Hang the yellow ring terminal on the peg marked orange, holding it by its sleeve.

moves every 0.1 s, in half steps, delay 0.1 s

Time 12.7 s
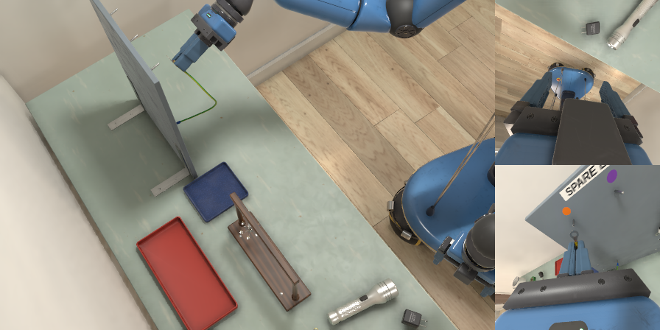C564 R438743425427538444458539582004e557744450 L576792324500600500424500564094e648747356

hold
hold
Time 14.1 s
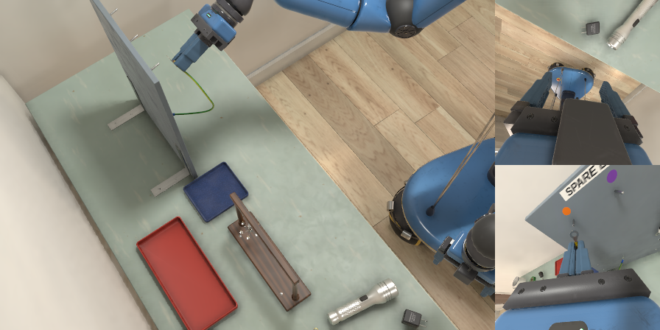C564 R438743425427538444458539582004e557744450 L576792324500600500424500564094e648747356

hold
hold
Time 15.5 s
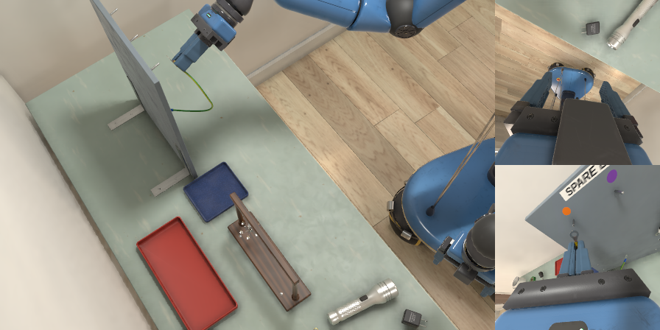C564 R438743425427538444458539582004e557744450 L576792324500600500424500564094e648747356

hold
hold
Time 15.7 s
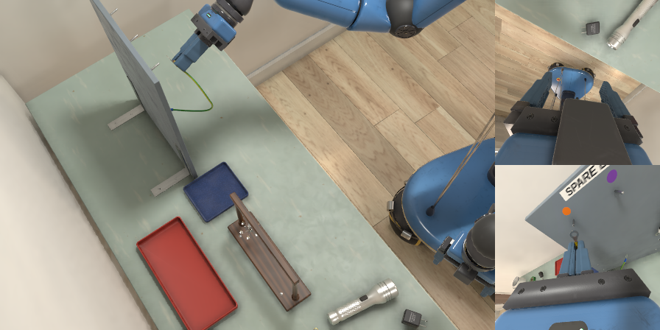C564 R438743425427538444458539582004e557744450 L576792324500600500424500564094e648747356

hold
hold
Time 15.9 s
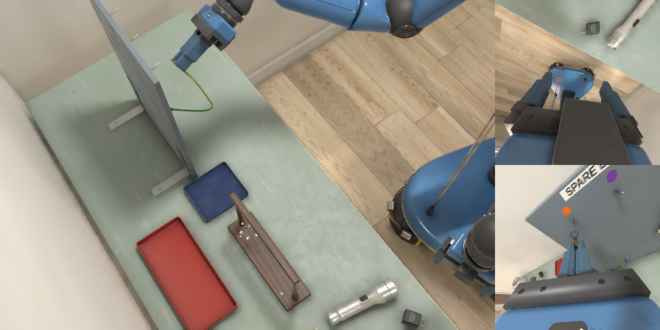C564 R438743425427538444458539582004e557744450 L576792324500600500424500564094e648747356

hold
R496496498
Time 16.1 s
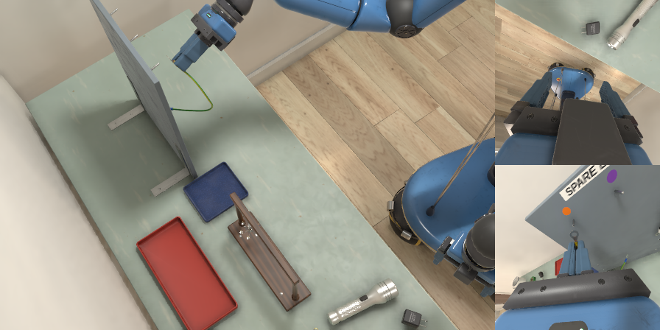C564 R438743425427538444458539582004e557744450 L576792324500600500424500564094e648747356

R490496495
R485498493
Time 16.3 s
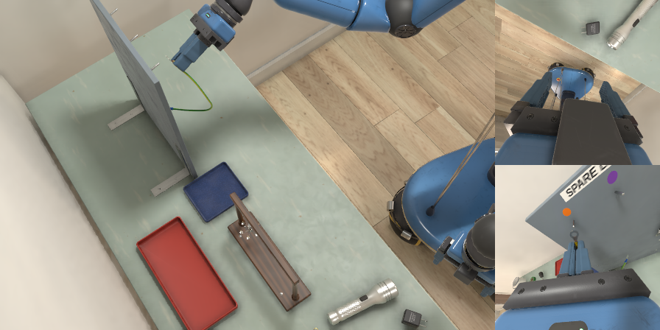C564 R437742424427538444458539582004e556743450 L576792324500600500424500564094e648747356

R483498492
R487500493
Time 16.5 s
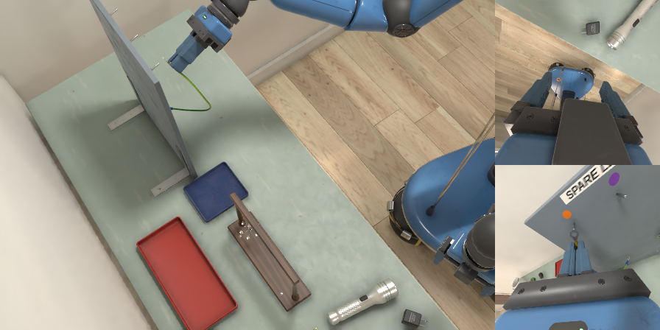C564 R435742424427538444458539582004e555743449 L576792324500600500424500564094e648747356

R491502493
R493502493
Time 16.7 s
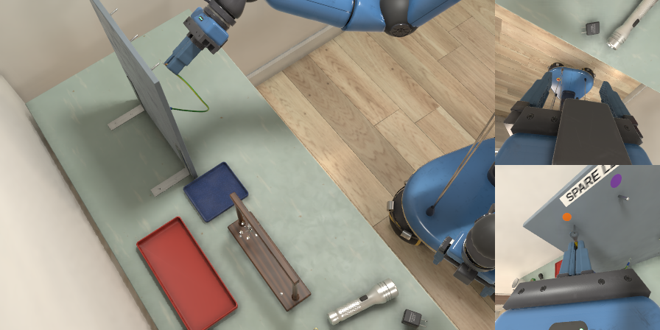C564 R434743423427539444458539582004e554742449 L575792324500600500424500564094e648747356

R490500495
R490500495
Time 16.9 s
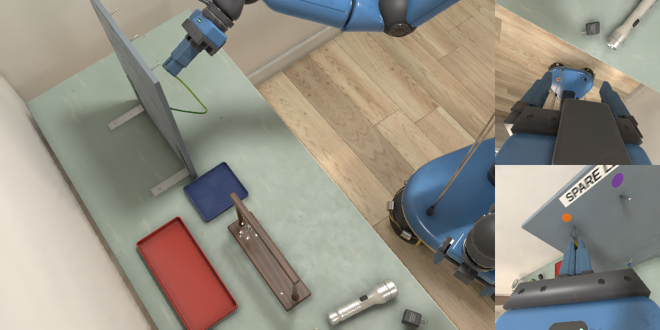C564 R433743422427538444458539582004e553741449 L576792324500600500424500564094e648747356

R491502493
R489504491
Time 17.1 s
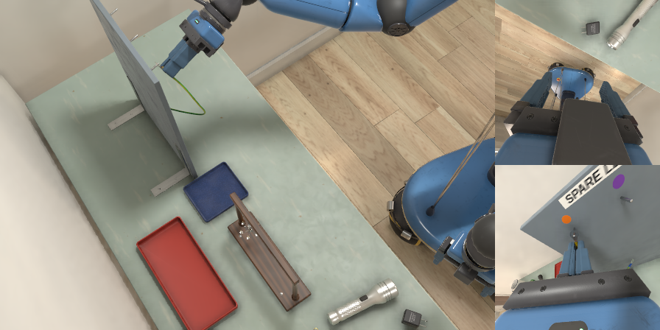C564 R431743421427538444458539582004e552740448 L576792324500600500424500564094e648747356

R489504491
R491504493
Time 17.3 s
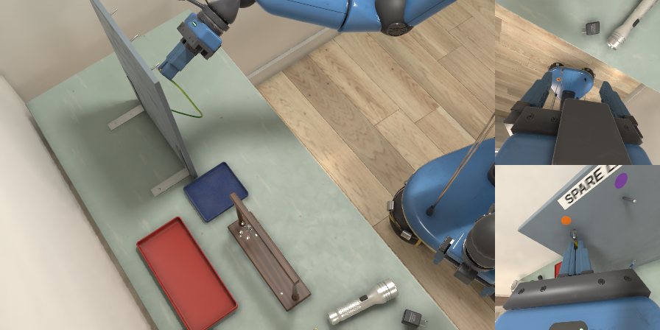C564 R430744420427538444458539582004e551740448 L576792324500600500424500564094e648747356

R492504495
R496502498
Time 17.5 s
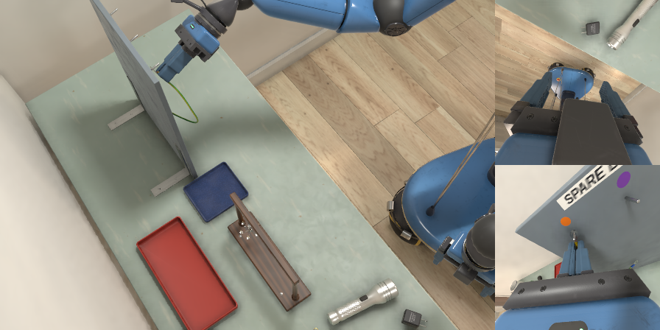C564 R429744420427538444458539582004e550739448 L576792324500600500424500564094e648747356

hold
hold
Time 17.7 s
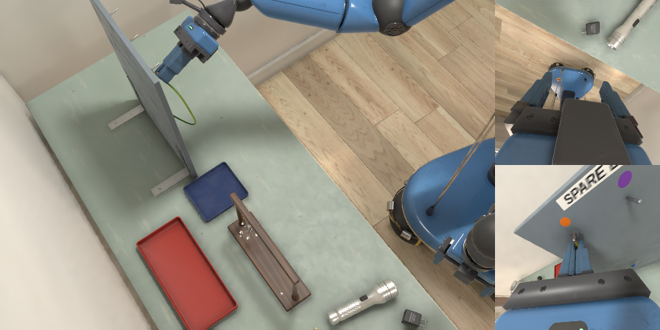C564 R429745419427538444458539582004e550739448 L576792324500600500424500564094e648747356

hold
hold
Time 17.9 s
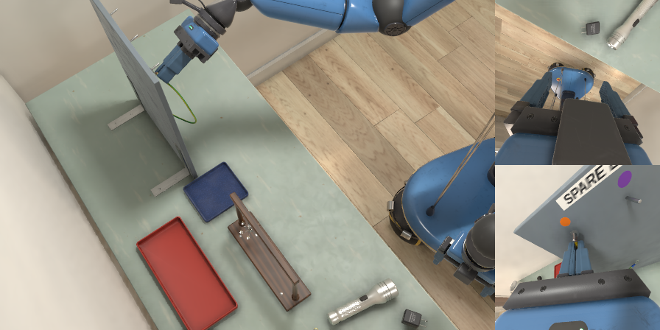C564 R429745419427538444458539582004e550739448 L576792324500600500424500564094e648747356

hold
R500500500500500500531
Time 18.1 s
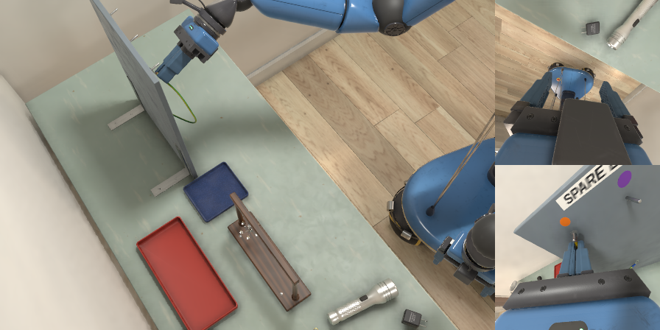C564 R429745419427538444458539582004e550739448 L576792324500600500424500564094e648747356

hold
hold
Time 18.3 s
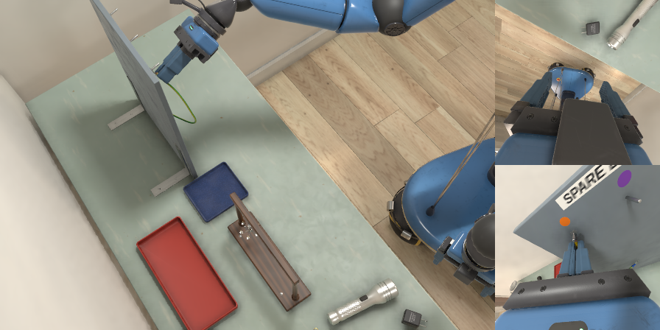C564 R429745419427538444458539582004e550739448 L576792324500600500424500564094e648747356

hold
hold
